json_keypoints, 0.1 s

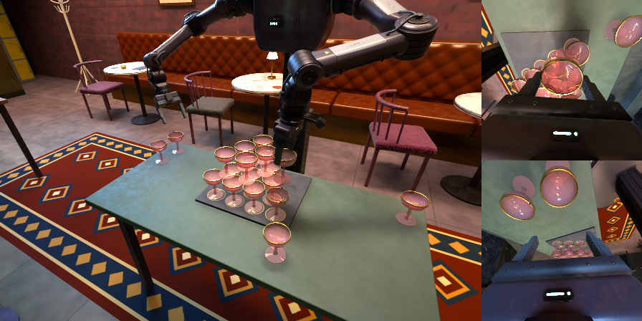R 290 -478 940, 20 51 -84, -93 38 0, 96. L 449 135 979, -1 -10 -99, 99 -11 0, 79. Base. Camera 1124 351 1399, -74 -41 -53, -48 88 -2
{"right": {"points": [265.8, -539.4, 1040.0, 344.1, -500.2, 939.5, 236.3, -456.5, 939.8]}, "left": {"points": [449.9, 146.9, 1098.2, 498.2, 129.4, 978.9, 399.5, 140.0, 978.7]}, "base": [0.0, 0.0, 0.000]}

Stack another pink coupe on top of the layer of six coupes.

{"right": {"points": [260.3, -564.7, 1006.8, 335.3, -520.2, 905.9, 224.3, -485.0, 906.0]}, "left": {"points": [465.1, 125.1, 1096.5, 509.7, 107.8, 977.4, 419.4, 117.8, 976.8]}}
